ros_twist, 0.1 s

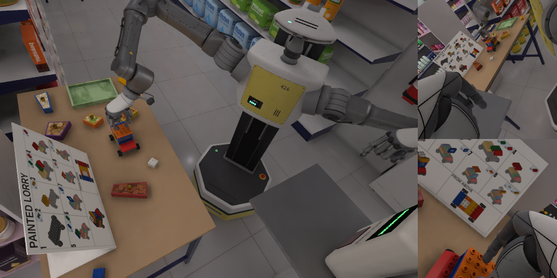R 510 -463 126, -1 -1 -100, 90 -44 0, 11, tips 15 30 134, 17 68 135, 7 47 80, -11 43 71. L 270 397 379, 0 1 -100, -42 91 1, 55, tips 11 -2 134, 16 -100 136, 7 -47 80, -11 -44 71. Base. Camera 923 55 867, -60 -20 -77, -49 86 16

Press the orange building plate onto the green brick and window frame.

right_twist: {linear: {x: 0.000, y: 0.000, z: 0.000}, angular: {x: 0.00, y: 0.00, z: 0.00}}
right_gripper: {position: 0.008}
right_thumb: {thumb_x: -0.003, thumb_y: -0.038, thumb_z: 0.018}
right_index: {index_x: -0.009, index_y: 0.060, index_z: 0.023}
right_middle: {middle_x: -0.005, middle_y: 0.000, middle_z: 0.012}
right_ring: {ring_x: 0.000, ring_y: -0.001, ring_z: 0.010}
left_twist: {linear: {x: 0.000, y: 0.000, z: 0.000}, angular: {x: 0.00, y: 0.00, z: 0.00}}
left_gripper: {position: 0.055}
left_thumb: {thumb_x: 0.000, thumb_y: 0.000, thumb_z: 0.000}
left_index: {index_x: 0.000, index_y: 0.000, index_z: 0.000}
left_middle: {middle_x: 0.000, middle_y: 0.000, middle_z: 0.000}
left_ring: {ring_x: 0.000, ring_y: 0.000, ring_z: 0.000}
cmd_vel: {linear: {x: 0.000, y: 0.000}, angular: {z: 0.00}}
